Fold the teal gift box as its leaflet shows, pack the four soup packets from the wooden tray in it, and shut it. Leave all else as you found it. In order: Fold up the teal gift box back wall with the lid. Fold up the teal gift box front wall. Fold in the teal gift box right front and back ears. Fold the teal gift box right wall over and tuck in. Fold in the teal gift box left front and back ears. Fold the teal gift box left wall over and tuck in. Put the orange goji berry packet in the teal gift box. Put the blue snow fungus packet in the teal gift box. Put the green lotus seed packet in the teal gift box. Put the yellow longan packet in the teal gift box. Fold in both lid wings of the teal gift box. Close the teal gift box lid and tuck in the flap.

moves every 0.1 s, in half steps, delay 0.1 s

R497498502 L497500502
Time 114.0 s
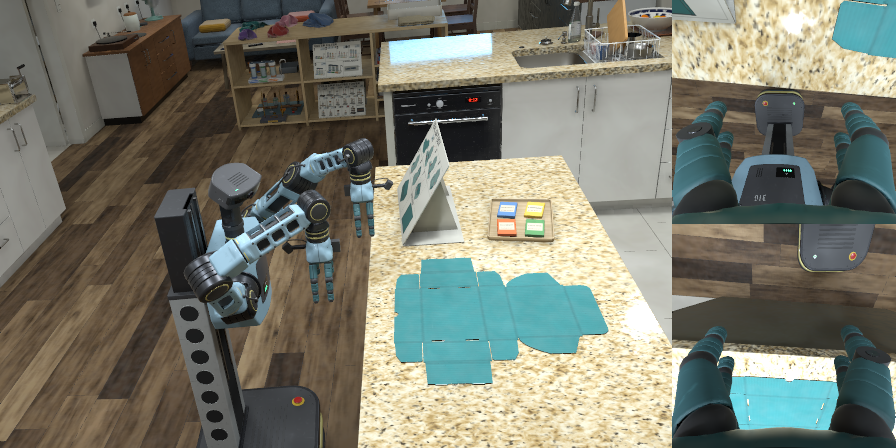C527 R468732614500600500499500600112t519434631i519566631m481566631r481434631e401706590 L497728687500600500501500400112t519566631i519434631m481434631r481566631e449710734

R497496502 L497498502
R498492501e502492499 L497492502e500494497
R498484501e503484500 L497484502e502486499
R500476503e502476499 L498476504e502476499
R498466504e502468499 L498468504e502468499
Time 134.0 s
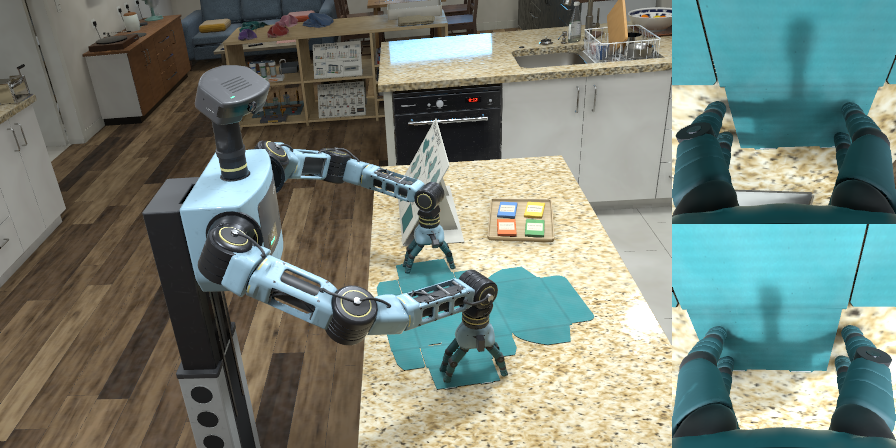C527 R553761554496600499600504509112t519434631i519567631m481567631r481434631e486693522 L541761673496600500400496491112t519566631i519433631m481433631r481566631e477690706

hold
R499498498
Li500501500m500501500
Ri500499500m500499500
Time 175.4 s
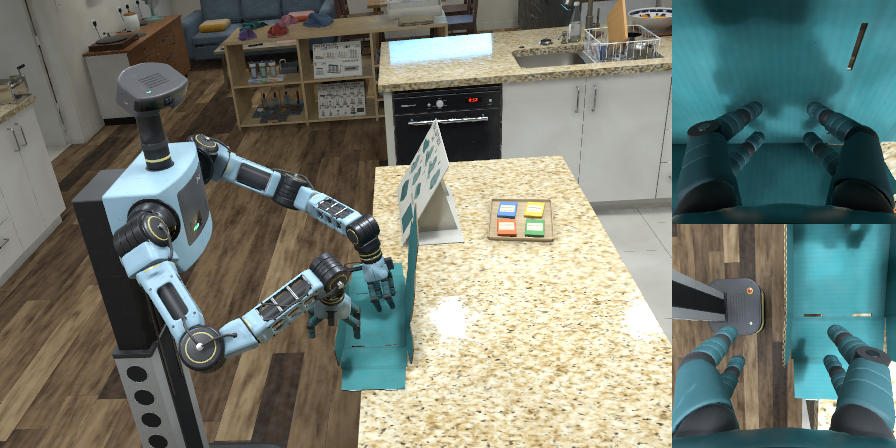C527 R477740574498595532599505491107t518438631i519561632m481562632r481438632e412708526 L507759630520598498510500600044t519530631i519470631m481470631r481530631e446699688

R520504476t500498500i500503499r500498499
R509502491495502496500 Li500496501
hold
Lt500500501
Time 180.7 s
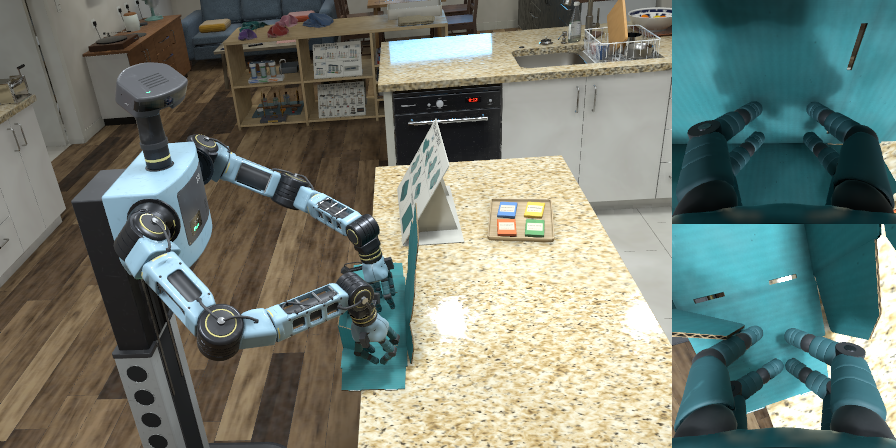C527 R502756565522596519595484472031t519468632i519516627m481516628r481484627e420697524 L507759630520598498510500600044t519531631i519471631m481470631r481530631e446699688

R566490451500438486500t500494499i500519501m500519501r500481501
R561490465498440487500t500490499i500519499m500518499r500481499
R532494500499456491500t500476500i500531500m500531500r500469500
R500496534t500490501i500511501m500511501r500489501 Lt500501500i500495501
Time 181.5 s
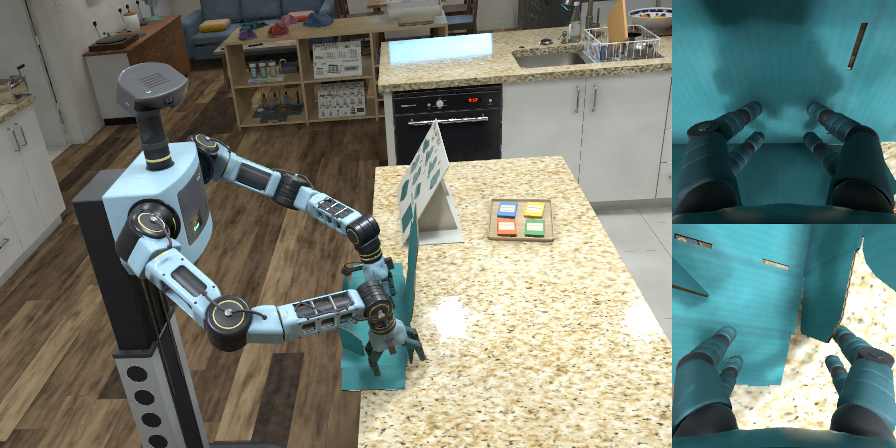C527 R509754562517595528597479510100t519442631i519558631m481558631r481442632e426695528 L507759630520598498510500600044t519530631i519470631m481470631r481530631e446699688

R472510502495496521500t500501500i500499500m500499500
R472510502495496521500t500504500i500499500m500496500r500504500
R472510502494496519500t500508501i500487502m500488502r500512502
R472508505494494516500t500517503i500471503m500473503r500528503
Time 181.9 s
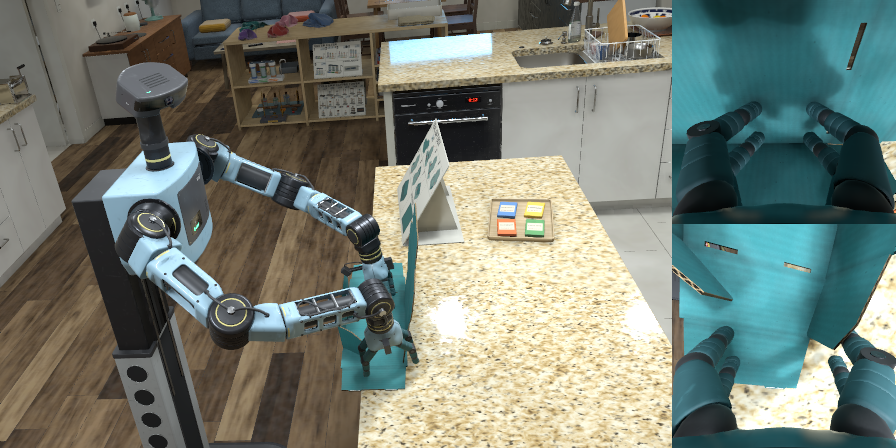C527 R504756562506597525599490512100t519443631i519560631m481557631r481443632e427695529 L507759630520598498510500600044t519530631i519470631m481470631r481530631e446699688

R472508510494488512500t500526502i500456500m500458499r500542499
R473506514491482509500t500525500i500458496m500460496r500540496
R474504516491480504500t500514499i500474496m500476496r500523496
R474502516490478502500t500495497i500515497m500516498r500484498
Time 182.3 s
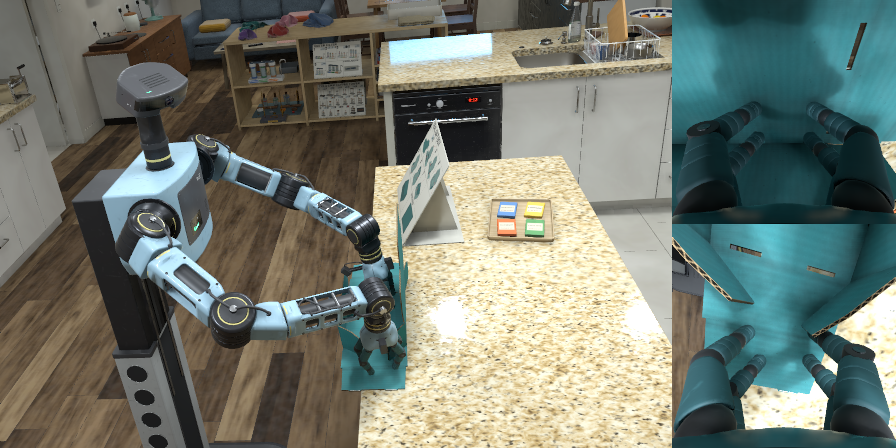C527 R499757564498598521598497519034t519470633i519520632m481518632r481482632e427695530 L507759630520598498510500600044t519530631i519470631m481470631r481530631e446699688

R477502516491480501500t500481498i500538498m500533500r500467500
R479504519492486503500i500543496
R492504530497510502500i500535494
R501506543504536502500t500498499m500506499r500494499e504506509
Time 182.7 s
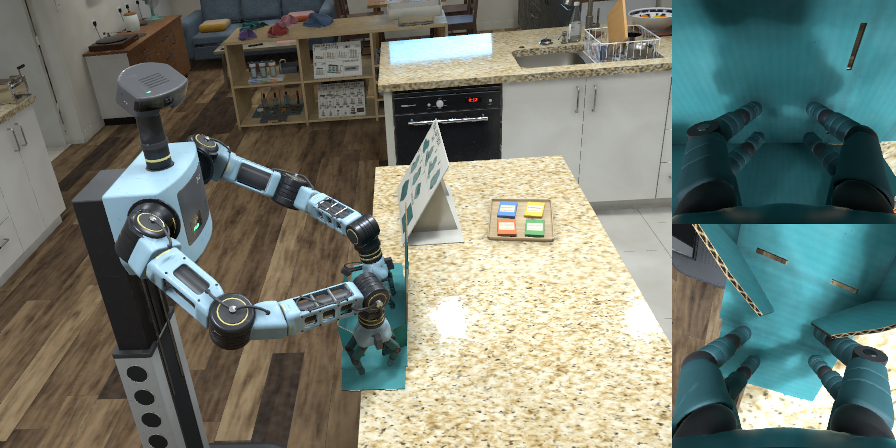C527 R495757566496599516596499529079t519454631i519550630m481543632r481457632e427696530 L507759630520598498510500600044t519530631i519470631m481470631r481530631e446699688

R508506560508556501500t500497500i500513496m500504500r500496500
R511504575511562502500t500496500i500507498m500504500r500496500
R510504588510546500500i500502500
R510502598506526501500t500495500i500501502m500506500r500494500
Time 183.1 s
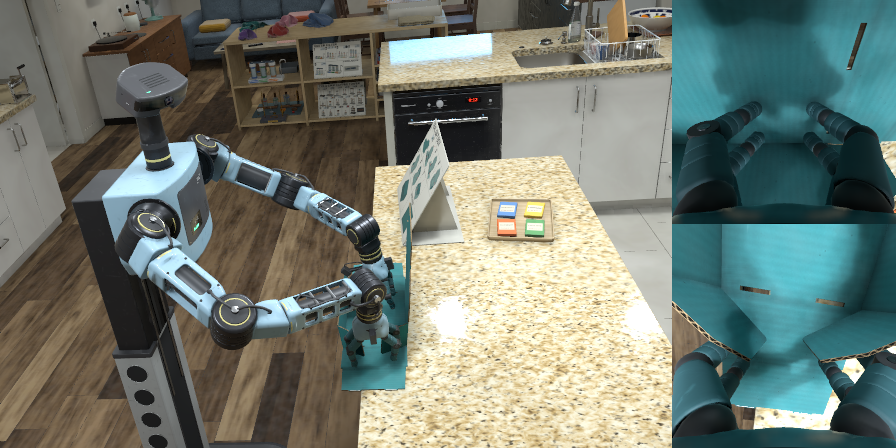C527 R496758575500598520600500500099t519450631i519566625m481549631r481451631e428698533 L507759630520598498510500600044t519530631i519470631m481470631r481530631e446699688

R509502606494510499500t500495500i500498503 Lt499500500
R509504606484502501500t500495500i500496504
R506502579483500500500i500495503
R504500544t501497500i500494503 Lt500499500
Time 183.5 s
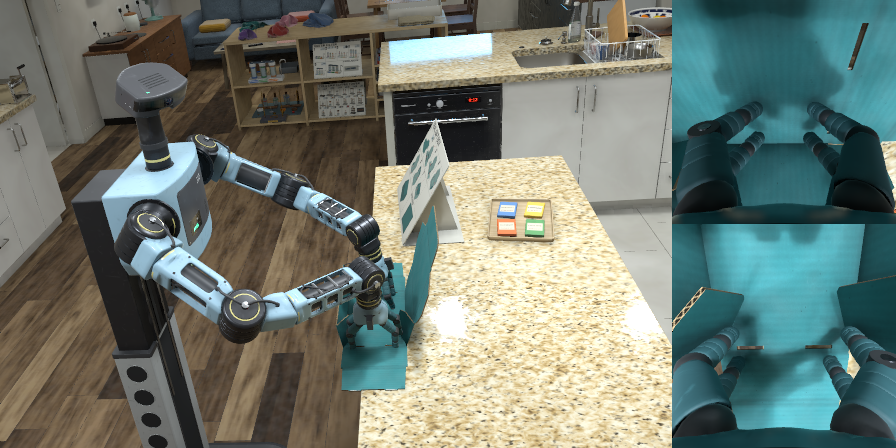C527 R497758591501599517600500492101t518446631i519562629m481553631r481447631e433699543 L507759630520598498509500600044t518530631i519470631m481470631r481530631e446699688

Ri500494502
Rt500503500i500493502m500496500r500504500
Rt500508501i500488502m500489501r500511501 Lt500501501
Rt500514501i500481502m500481501r500519501
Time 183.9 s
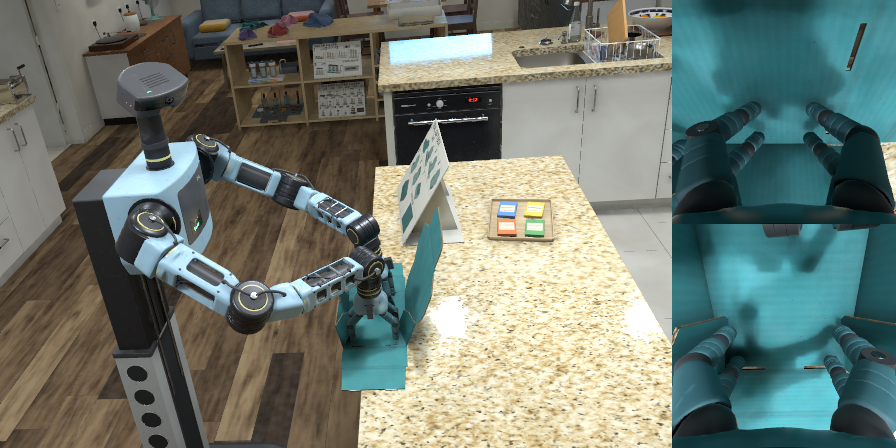C527 R497758595502599514600499492093t519446631i519555632m481552631r481448631e434698545 L507759630520598498509500600044t518530630i519470631m481470631r481530631e446699689

Ri500483501m500484501r500516501
Rt500504500i500492500m500495500r500505500
Rt500497500i500502499m500504500r500496500
Rt500494500i500507499m500509500r500491500
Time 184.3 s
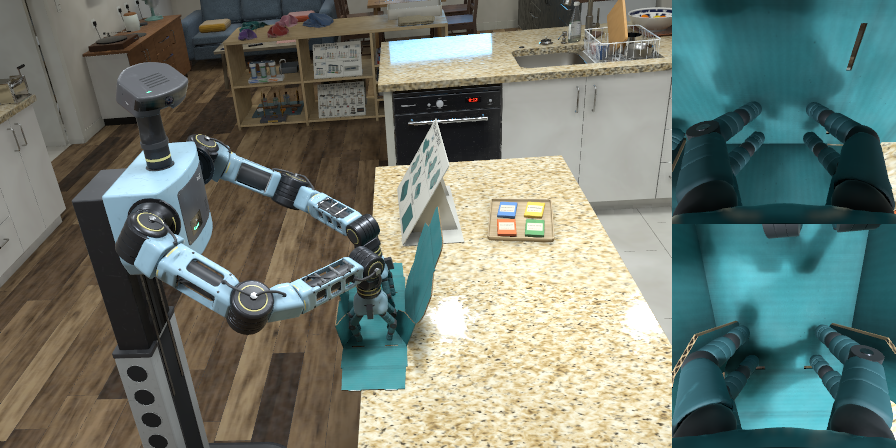C527 R498758595502599514600499492065t519457632i519538633m481538632r481463633e434698545 L507759630520598498509500600044t518530631i519470631m481470631r481530631e446699688

Rt500493499i500509499m500509499r500491499
Rt500494499i500508499m500508499r500492499 Lt500501501
Ri500507499m500506499r500494499
Rt500497500i500506500m500505500r500495500
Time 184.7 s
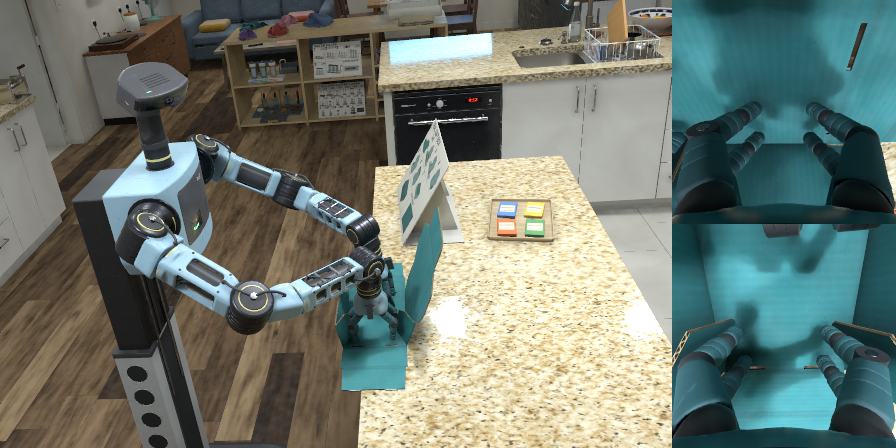C527 R497758595502599514600499492079t519451632i519546632m481547632r481453632e434698545 L507759630520598498510500600044t518530631i519470631m481470631r481530631e446699688

Rt500497500i500505500
Rm500503500r500497500
R502502499
hold
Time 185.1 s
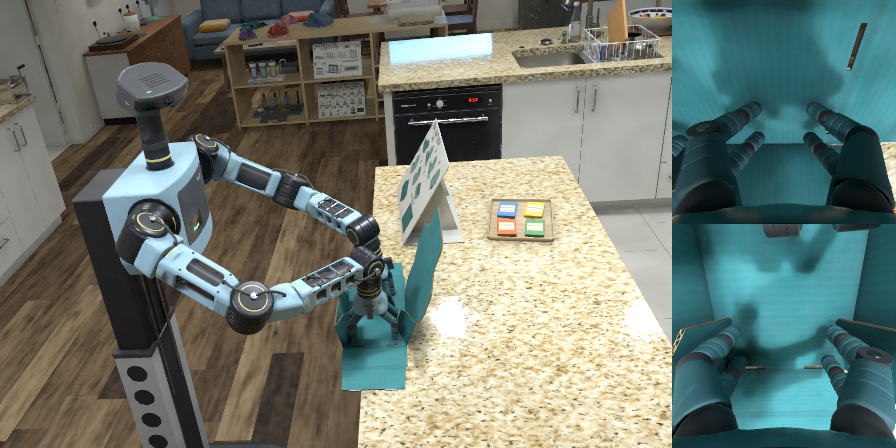C527 R497758595502599514600499492085t519448632i519550632m481551632r481449632e434698545 L507759630520598498510500600044t519530631i519470631m481470631r481530631e446699688

Ri500503500 Lt500501502i500497502
hold
hold
Ri500502499 Lt500501501
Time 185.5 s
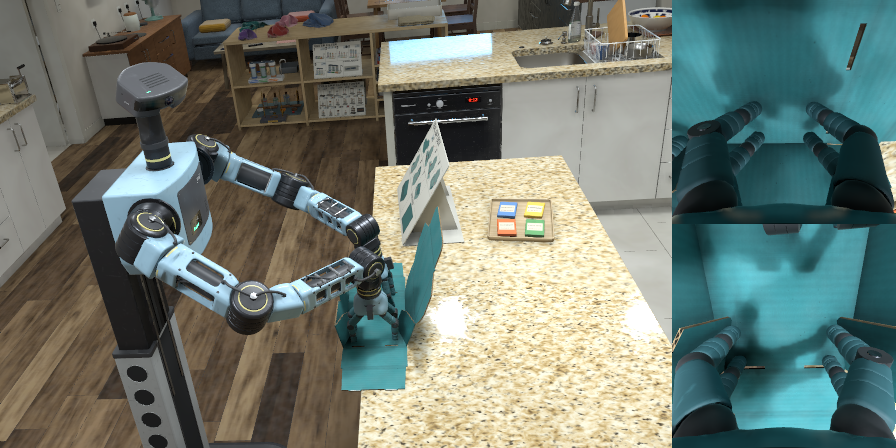C527 R497758594502599514600499492087t519448632i519552632m481552632r481448632e433698545 L507759630520598498509500600044t519530632i519470632m481470631r481530631e446699688

Ri500501499m500501500
R501500487503500500500r500499500
R500500461510500500500 Lt500501500i500496501
R497498436512500499500t500499500
R495500420
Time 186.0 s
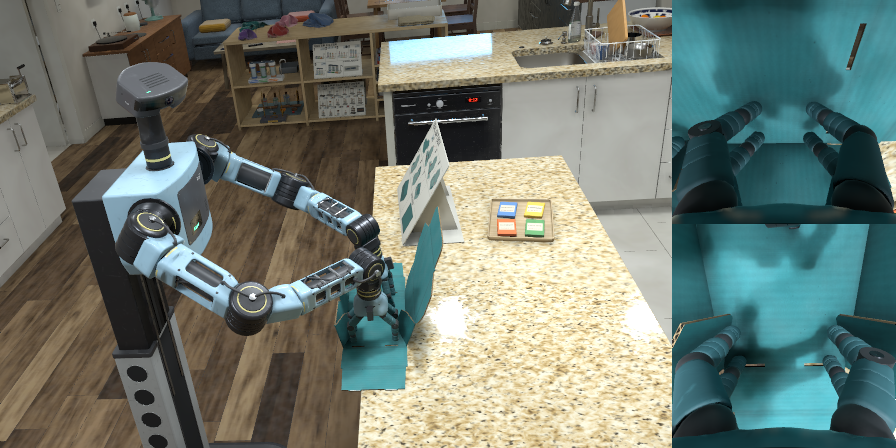C527 R497758591502599517600499492087t519448632i519552631m481552632r481448632e431699540 L507759630520598498510500600044t519530631i519470632m481470631r481530631e446699688

R495500416501498502500
R495500416492500503500
R494492411482500503500t500519499i500480500m500476499r500524499e489478459
R492478398471500501500t500531496i500462495m500458493r500541493
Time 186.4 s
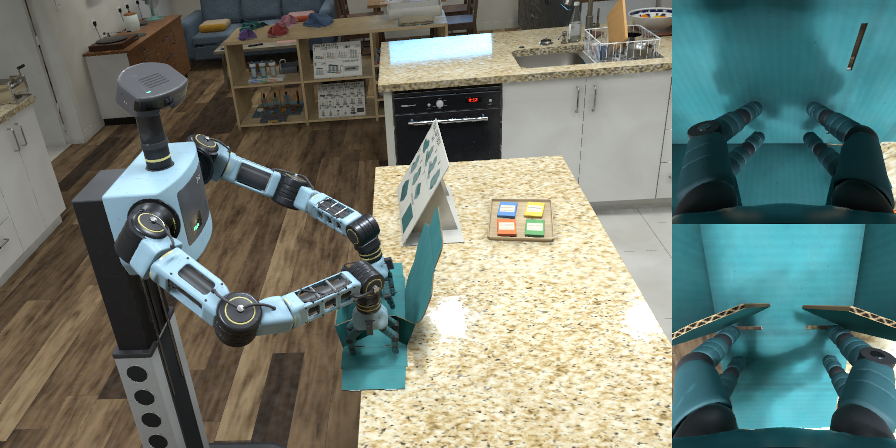C527 R496758578502599517600500493088t519448632i519552631m481552632r481448632e428698533 L507759630520598498510500600044t519530631i519470631m481470631r481530631e446699688

R486470393471500496500t500506499i500493499m500494499r500505499
R475472398478500486500t500505500i500493499m500497499r500503499
R458482419489498471500t500503501i500498501m500500501r500500501 Li500496500
R442492445500496454500t500509500i500495500m500495500r500505500
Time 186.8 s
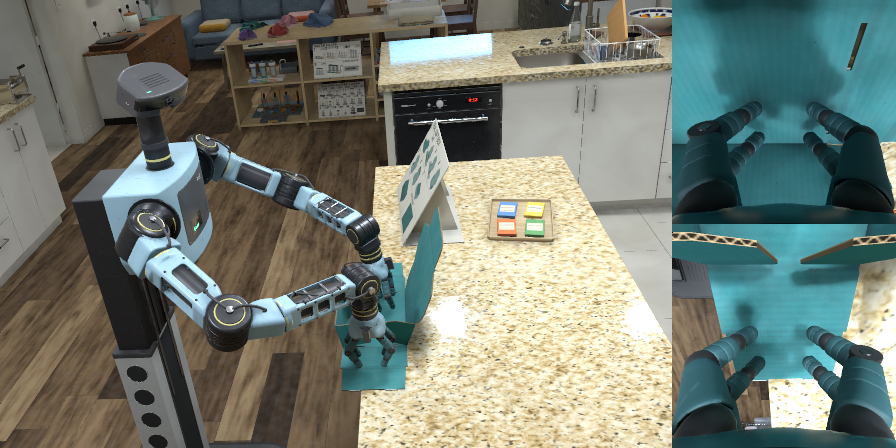C527 R494754561506600503600494493052t519465631i519533631m481533631r481467631e421694521 L507759630520598498510500600044t519530631i519470631m481470631r481530631e446699688

R428498470506496442500t500505500i500495500
R420500487509494435500t500504499i500494499m500495499r500506499
R417502497511492432500t500515496i500477493m500477493r500523493 Li500496501
R418504501512492430500t500502500i500499500m500498500r500502500 Li500496502
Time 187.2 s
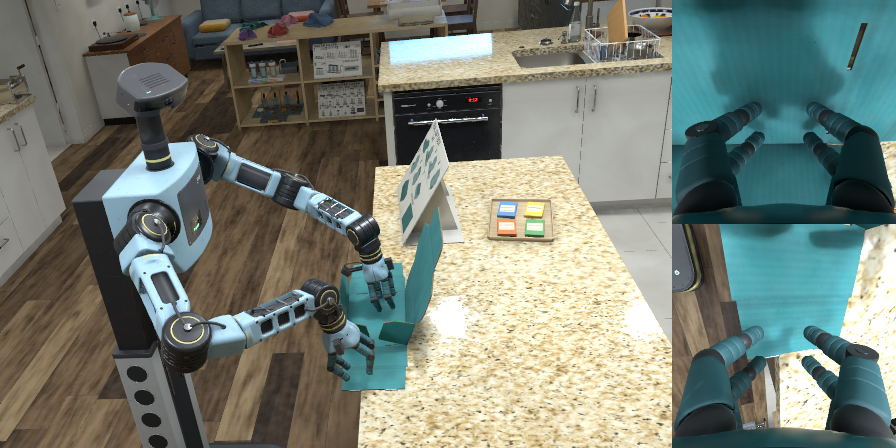C527 R483753554538592505592462494036t519474631i519525630m481526630r481474631e399690506 L507759630520598499509499600044t519530631i519470630m481470631r481530631e446699688

R423508505512490430500t500508498i500489497m500489497r500511497
R432512508511490432500t500494502i500510503m500510503r500490503
R448518512507488434500
R463526514502490437500t500494502
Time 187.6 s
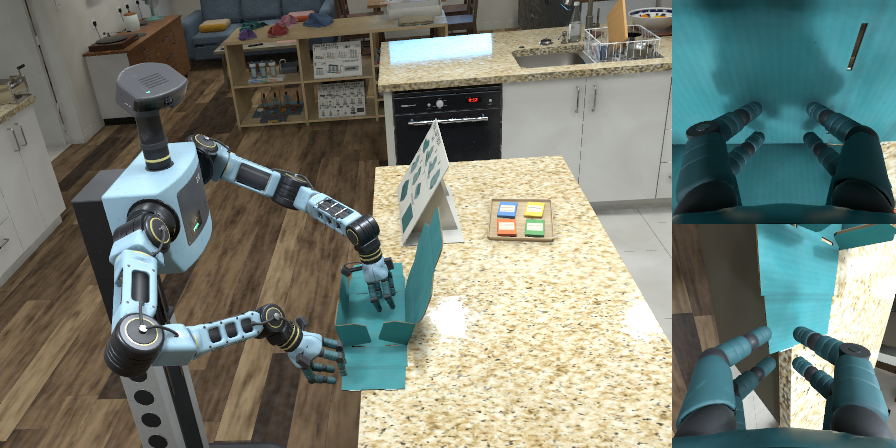C527 R472754554570570511571430495024t519479630i519519629m481519629r481481629e383683500 L507759630520598498509500600044t519530631i519470631m481470631r481530631e446699688

R478532513501492438500
R484534511499494440500e470562523
R489536508498494438500e475572530
R490536510498494438500
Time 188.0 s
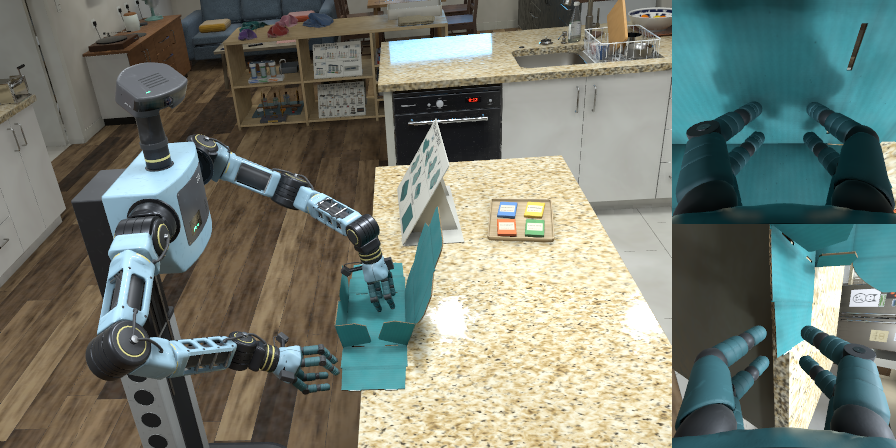C527 R469757555589543515543410498034t519475631i519525631m481525631r481475631e377691503 L507759630520598498509500600044t518530631i519470631m481470631r481530631e446699688

R491538511498494438500
R491536511498494438500 Lt500500501
R492530513498494448500
R494518512499496467500
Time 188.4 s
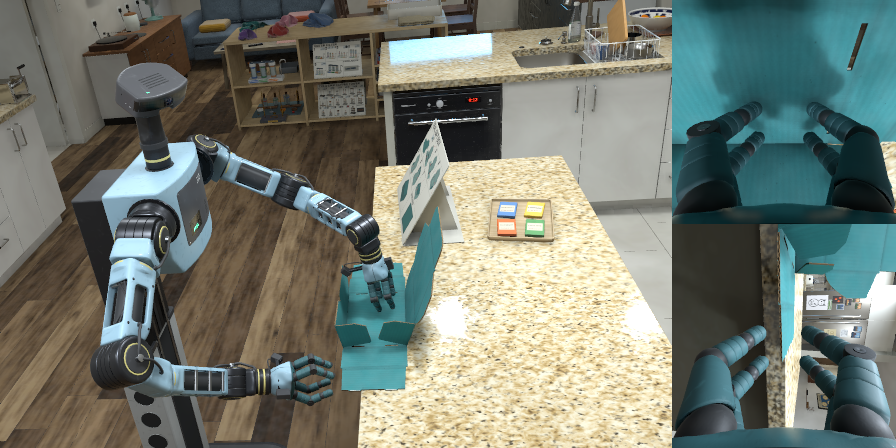C527 R467762556598510517510401500034t519474631i519525631m481525631r481474631e376704511 L507759630520598498509500600044t518530631i519470631m481470631r481530631e446699688

hold
Li500496502
hold
hold
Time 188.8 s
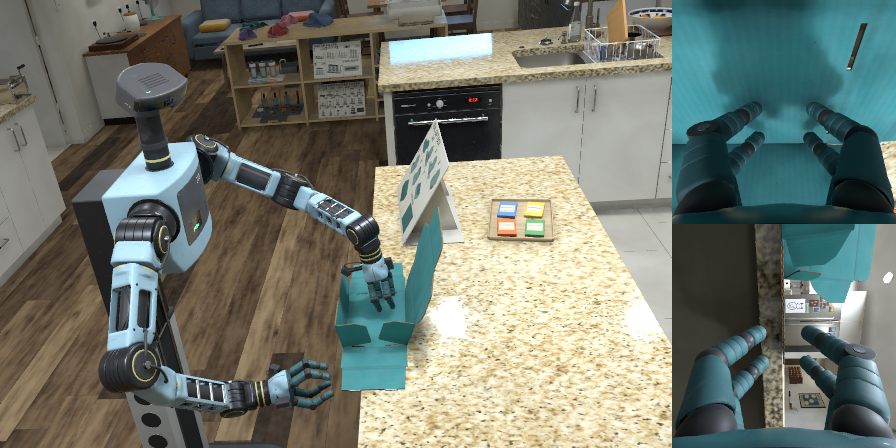C527 R466764557598500518500400500034t519474631i519525631m481525631r481474631e376707513 L507759630520598498509500600044t518530631i519470631m481470631r481530631e446699688

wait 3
R504500502 Li500495501
hold
hold
R520500501t500505500i500495500m500495500r500505500 Lt501500500
R534500500
R548500498t500505500i500495500r500505500
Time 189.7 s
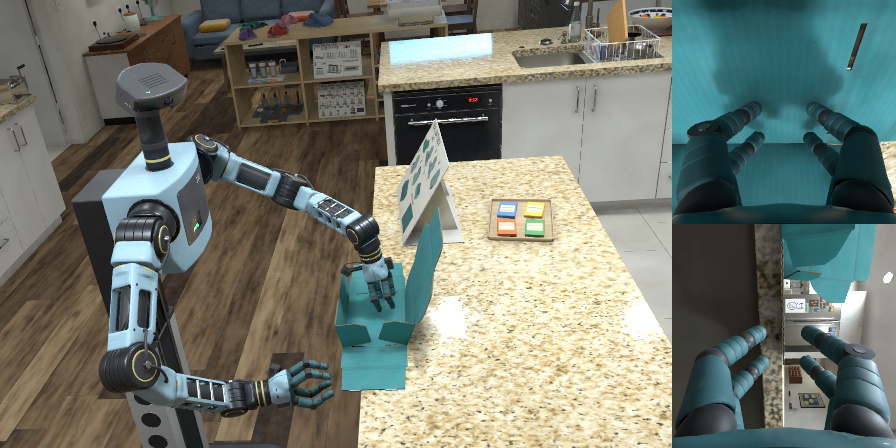C527 R468764557598500518500400500031t519477631i519523631m481524631r481476631e377707513 L507759630520598498510500600044t519530631i519470631m481470631r481530631e446699688

R551502496t500504499i500495499m500495499r500505499
R553500495t500510497i500486496m500486496r500514496
R549502497t500504499i500495499m500495499r500505499
R536500499t500512496i500483493m500483493r500518493
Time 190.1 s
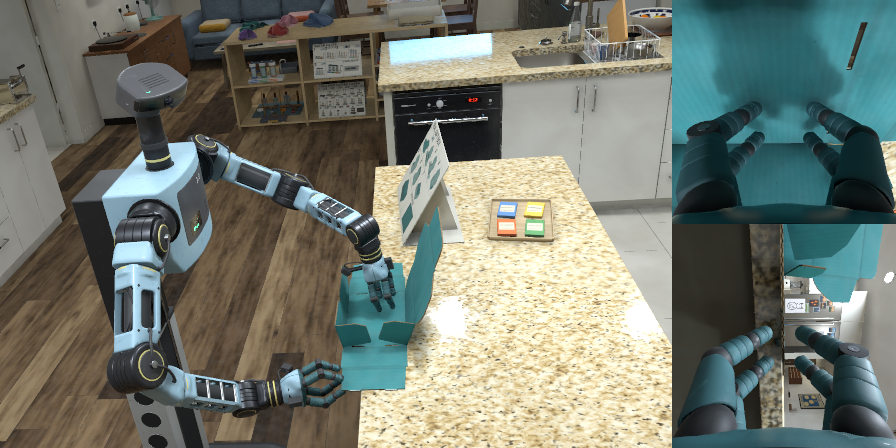C527 R476764557598499518499400500013t519485630i519514629m481515629r481485629e380709515 L507759630520598498510500599044t519530631i519470631m481470631r481530631e446699688

Rt500501502i500500502m500500502r500500502
Ri500501503r500500503 Lt500500501
Rt500499503i500508504m500508504r500492504
Rt500503501
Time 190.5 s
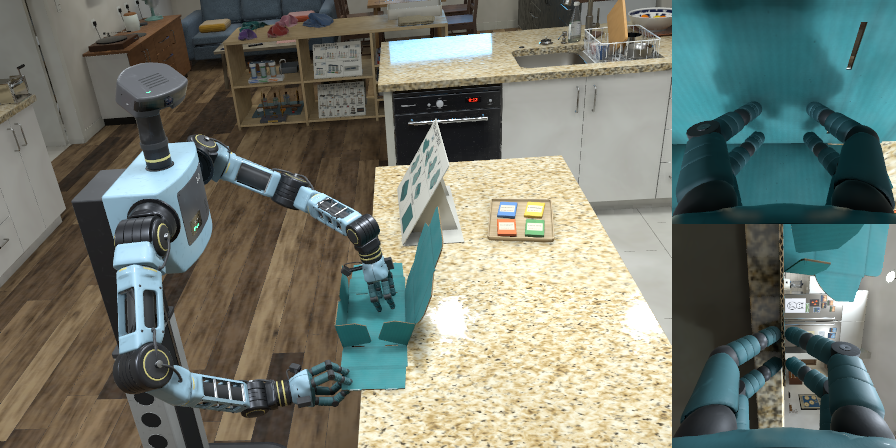C527 R479764557598500518500400500008t519487631i519511630m481511630r481489630e381710515 L507759630520598498510500599044t519530631i519470631m481470631r481530631e446699688

Rt500505500r500496500
R501500502500498500500t500506500
Rt500506500
Rt500511494i500481492m500481492r500519492 Lt500500501
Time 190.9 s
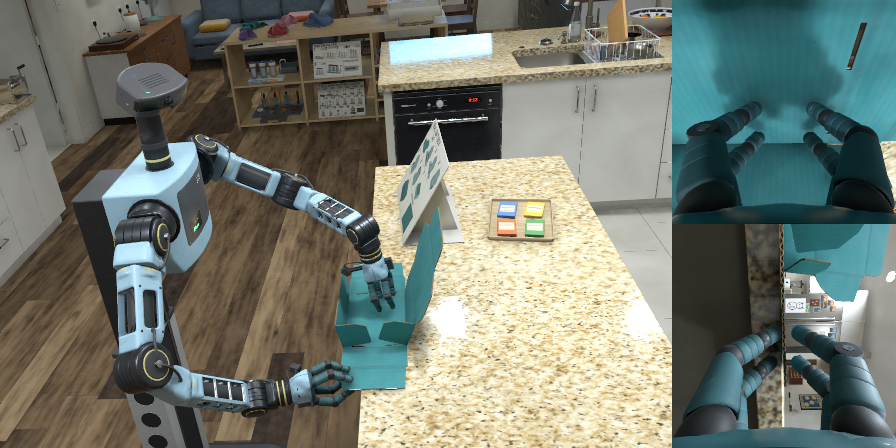C527 R479764557598500519500400500007t519493631i519516631m481516631r481484631e381710515 L507759630520598498510500600044t519530631i519470631m481470631r481530631e446699688

Rt500520486i500466479m500466480r500535480
Rt500525481i500459470m500459470r500541470
R501498502496500501500i500465473m500467476r500531476
R501482504477500502500i500465474
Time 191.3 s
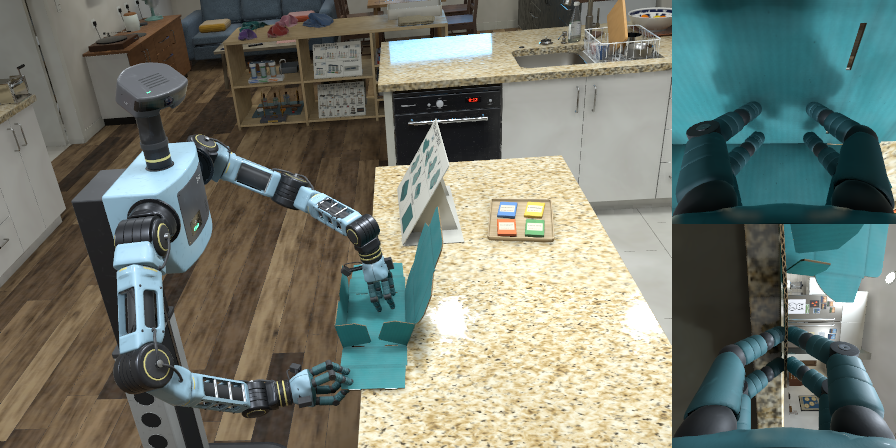C527 R479764557598500519500400500000t519496629i519508629m481508628r481495627e382710515 L507759630520598498510500600044t519530631i519470631m481470631r481530631e446699688

R500462507456500504500
R501446512440500505500
R501438516432500504500
R502438523430500505500
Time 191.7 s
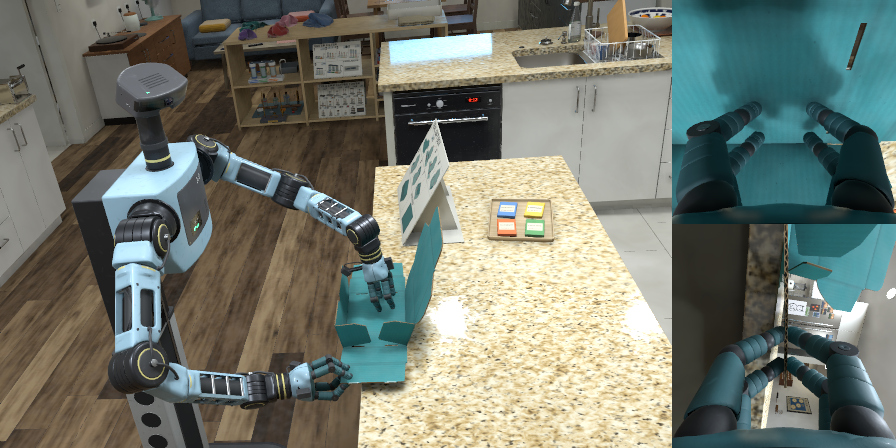C527 R479758557598506518502403524000t519496629i519508629m481508628r481495627e379705511 L507759630520598498510500600044t519530631i519470631m481470631r481530631e446699688

R502440528429498503500 Li500496501
R503444532429498506500
R502446538427498504500
R503448542427500504500e518492495
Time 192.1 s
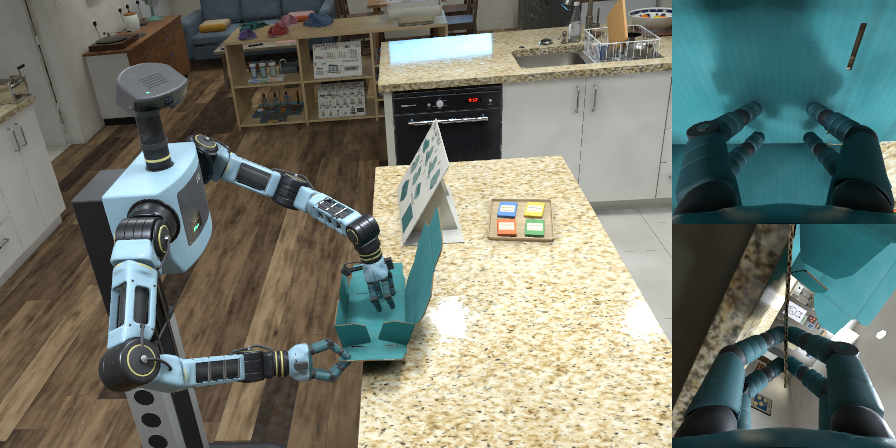C527 R479749561598515514504420559000t519496629i519508629m481508628r481495627e378701509 L507759630520598499510500600044t519530631i519470631m481470631r481530631e446699688

R504452544427500504500
R504458548429500506500
R504464551429500506500
R505468555429500506500
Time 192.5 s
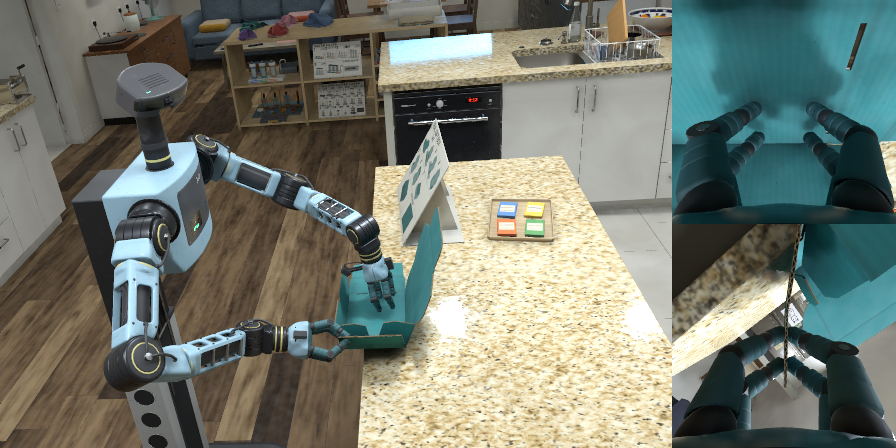C527 R480741568597522506507449586000t519496629i519508629m481508628r481495627e383703510 L507759630520598499510499600044t519530631i519470631m481470631r481530631e446699688

R506470557427500504500 Lt500501500
R505474560427500504500 Li500496502
R505480560427500504500t500523483m500468477r500531475
R505484560429500506500
